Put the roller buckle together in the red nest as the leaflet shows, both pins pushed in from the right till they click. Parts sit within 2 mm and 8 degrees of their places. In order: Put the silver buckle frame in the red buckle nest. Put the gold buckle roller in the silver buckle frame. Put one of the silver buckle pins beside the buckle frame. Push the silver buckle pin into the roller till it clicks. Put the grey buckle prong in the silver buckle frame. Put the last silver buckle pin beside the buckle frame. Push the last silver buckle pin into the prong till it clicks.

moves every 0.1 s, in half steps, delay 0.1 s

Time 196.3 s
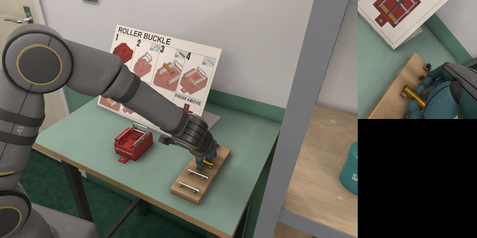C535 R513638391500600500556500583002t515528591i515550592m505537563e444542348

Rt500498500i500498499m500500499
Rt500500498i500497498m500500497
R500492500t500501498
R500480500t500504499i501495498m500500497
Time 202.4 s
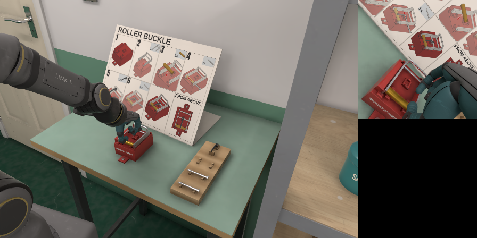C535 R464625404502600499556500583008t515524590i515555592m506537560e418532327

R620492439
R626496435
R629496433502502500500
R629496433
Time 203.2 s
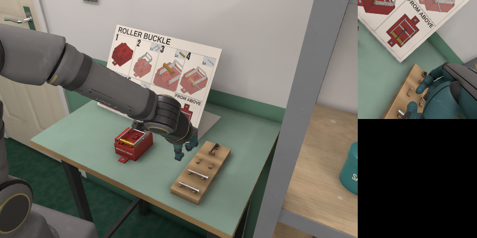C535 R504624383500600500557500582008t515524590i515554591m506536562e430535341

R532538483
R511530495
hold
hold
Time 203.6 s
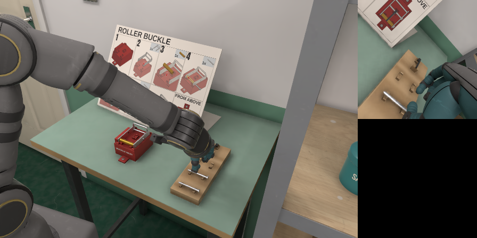C535 R510630380499600500557501582008t515524590i515554591m506536562e435537345

hold
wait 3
R498500502
hold
hold
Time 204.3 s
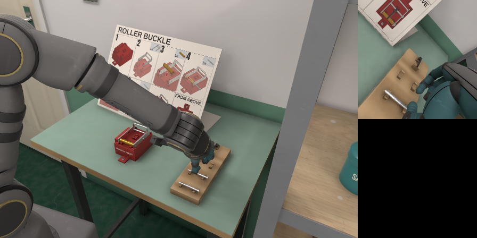C535 R509630380500600500557501582008t515524590i515554591m506536562e435537345

hold
hold
R500514500
R500530500500502498500
R500542500
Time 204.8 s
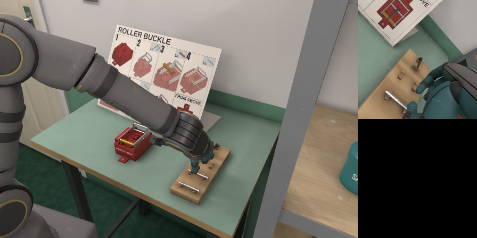C535 R509632380500600500557500582008t515524590i515554591m506536562e436538345

R500542500
R500536500
R500528500
R500518500
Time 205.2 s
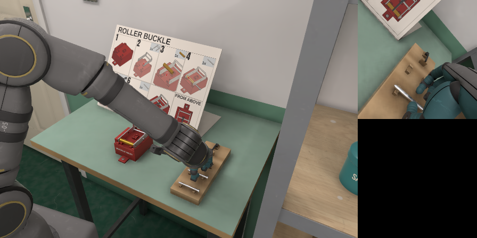C535 R509638380500600500557500582008t515524590i515554591m506536562e439539348

hold
R500504500
Ri500500501
hold
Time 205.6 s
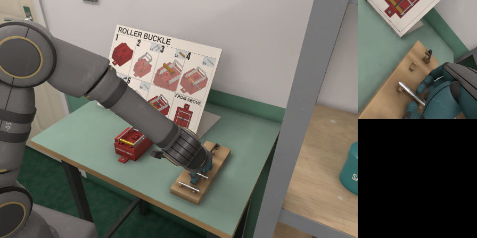C535 R509639380501600500557500582008t515525590i515554591m506536562e439540348

hold
R500498500
R500494500
R500494500
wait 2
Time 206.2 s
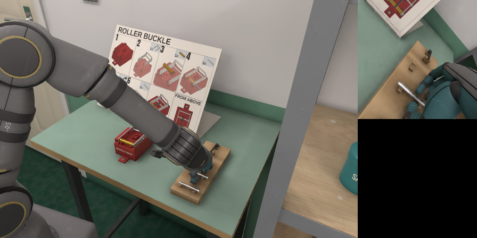C535 R509638380500600500557500582008t515525590i515554592m506536562e439539348

hold
Rt500502500i500497500
Rt500504500i501495500
Rt500504500i501495500
Rt500503500i501495500
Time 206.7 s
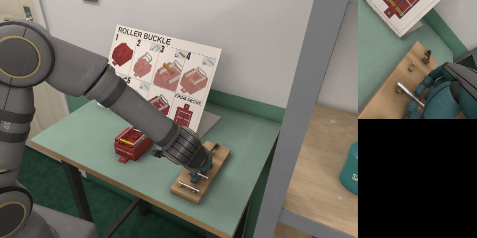C535 R509638380500600500557500582004t515527590i515551592m506536562e439539347

Ri500495500
Rt500501500i500495500
Rt500503500i501495499
Rt500504500
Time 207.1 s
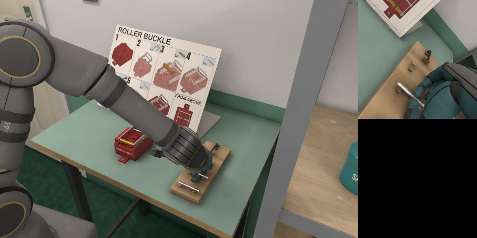C535 R509638380500600500557500582000t515529590i516545592m506536562e439539347

Rt500500499i500499499
Rt500501499i500498499m500500499
R500498500m500500498
R500486500t500502499i500497499
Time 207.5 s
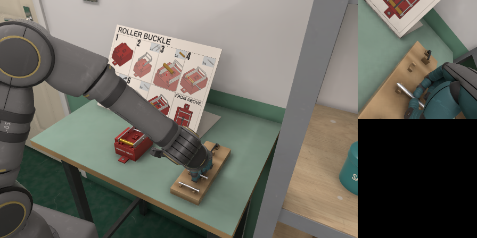C535 R509638380500600500557500582000t515530590i516544592m506536561e439539347

R498472502m500500498
R479462512502502500500
R456462524502502502500
R422474541502504502500
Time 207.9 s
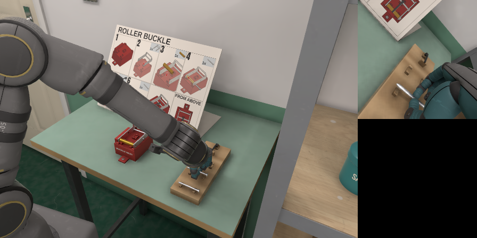C535 R507634381500600500558500582000t515530590i516544592m506537559e434537344

R397486555500504502500
R382500564500504502500
R382508564
R397512555500502502500
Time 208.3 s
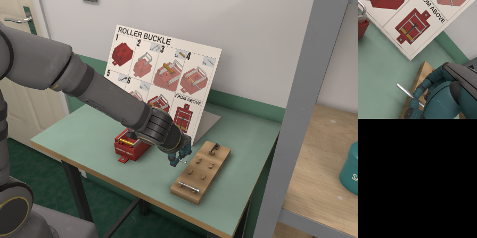C535 R490632390500600501560500580000t515530590i516544592m506536559e425533337

R418510545
R441506535
R460502524
R479500514
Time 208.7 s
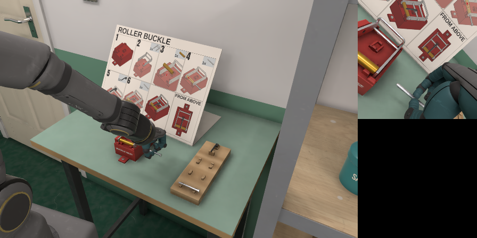C535 R477633397499600500560500580000t515530590i516544592m506536559e423532334

R489500507
hold
hold
hold
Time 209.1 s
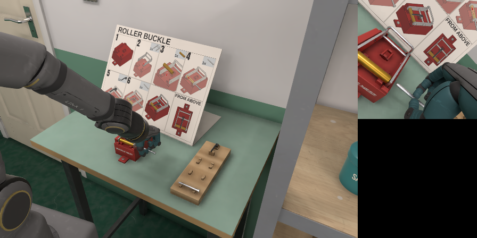C535 R474633398499600501560500580000t515530590i516544592m506536559e422532334

R502500500500498500500
R500500502500496500500
hold
R498500504
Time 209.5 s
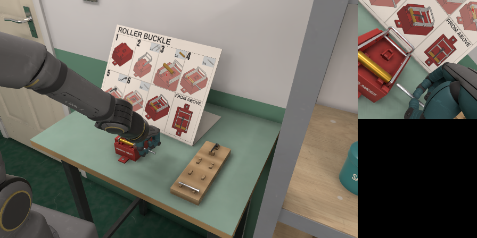C535 R474633398499600501559500581000t515530590i516544592m506536559e422532334

R496500504
R493500505
R491498505
R489498507
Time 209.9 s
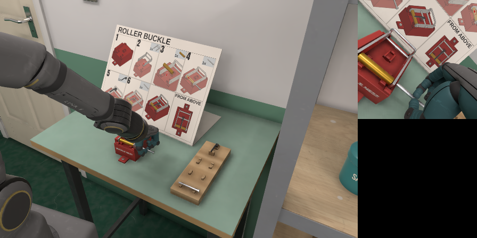C535 R473633399499600501559500581000t515530590i516544592m506536559e422532334

hold
hold
hold
hold
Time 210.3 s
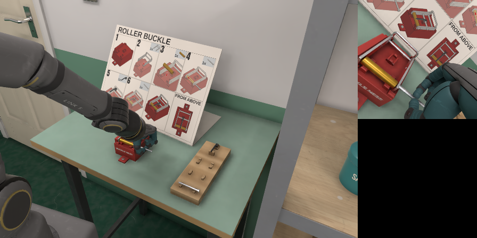C535 R472633400499600501559500581000t515530590i516544592m506536559e422532334

R498500502t501503499m500500499
R493500505t502504498i501497498m500500498
R487500507m500500497
R485500509t501505498i501496498
R485500511m500500498
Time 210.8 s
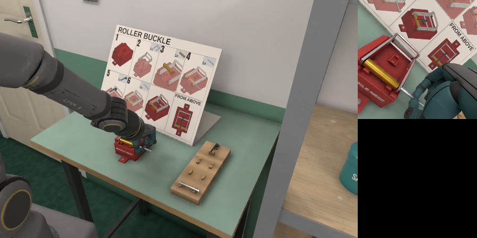C535 R470633400499600501559500581000t516530590i516544592m506537556e422532334

R487500509m500501498
R487500509
R489500507
hold
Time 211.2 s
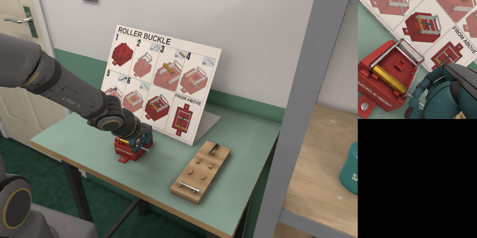C535 R468633402499600501559500581000t515531590i516544592m506537555e421532334

hold
hold
hold
Rt501503499i500497498
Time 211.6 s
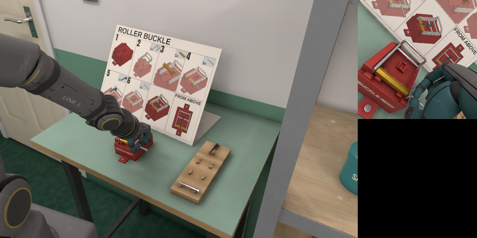C535 R468633402499600501559500581000t515530590i516544593m506538554e421532334

Rt500501500i500499500
Rt500499500i500501500
Rt500499500i500501500
Rt500498500i500502500
Rt500498500i500503500
Rt500494500i499507499m500500501
Ri499507499m500499504
Rt500498500m500499506
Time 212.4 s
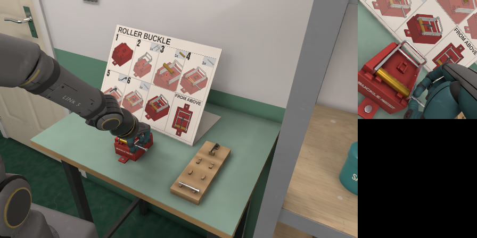C535 R468633402499600501559500581005t514525590i516549592m506537555e421532334

Rt500501500
R504498498t500502500m499500504
R517498490498504498500
R532496481496506498500
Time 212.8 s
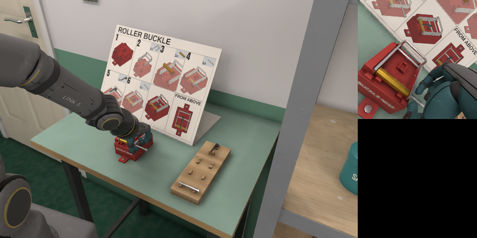C535 R468633402499600501559500581006t514525590i515553591m505536561e421532334

R541496474496508498500m500500501
R543496474498508498500
R530498483
hold
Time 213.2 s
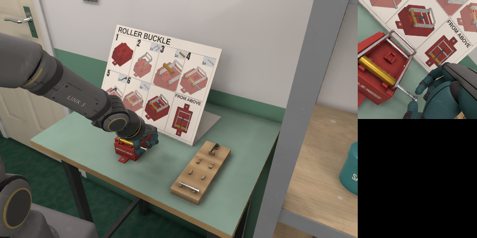C535 R474633398500600499562500578006t514526590i515553591m505536562e422532333

hold
hold
hold
hold
hold
